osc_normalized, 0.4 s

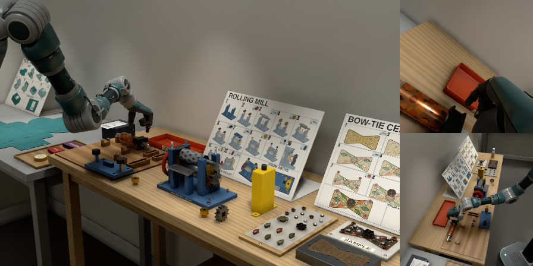R 618 -318 78, -1 0 -100, 79 -61 0, 35, tips 15 13 124, 15 81 125, 6 44 74, -10 40 66, -22 39 59. Base. Camera -1206 -813 648, 95 13 -29, 14 -99 0

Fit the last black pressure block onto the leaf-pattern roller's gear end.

[-0.001, -0.007, -0.165, 0.004, -0.011, 0.016, 0.27, 0.000, 0.000, 0.000, 0.000, 0.000, 0.000, 0.000, 0.000, 0.000, 0.000, 0.000, 0.000, 0.000, 0.000, 0.000, 0.000, 0.000, 0.000]
